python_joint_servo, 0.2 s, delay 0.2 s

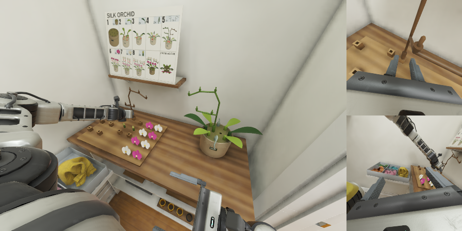R joints 31 31 -77 121 115 -24 79, 201 125 179, -24 97 2, 89 21 42, 110. L joints 63 85 -96 83 14 -24 92, 481 636 94, 72 42 -56, 50 -87 -2, 30. Torso joints 480. Base. Head 33 35. Camera 114 49 521, 68 45 -57, 55 -83 0
right.servo_j([0.546, 0.542, -1.340, 2.113, 2.009, -0.413, 1.387])
right.gripper.move(0.110)
left.servo_j([1.108, 1.489, -1.669, 1.452, 0.239, -0.410, 1.606])
left.gripper.move(0.030)
torso.move(0.480)
base.move(0.000, 0.000, 0.000)
head.move(0.584, 0.611)

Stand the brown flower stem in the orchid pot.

right.servo_j([0.546, 0.542, -1.339, 2.112, 2.010, -0.415, 1.386])
left.servo_j([1.102, 1.462, -1.668, 1.411, 0.233, -0.401, 1.613])
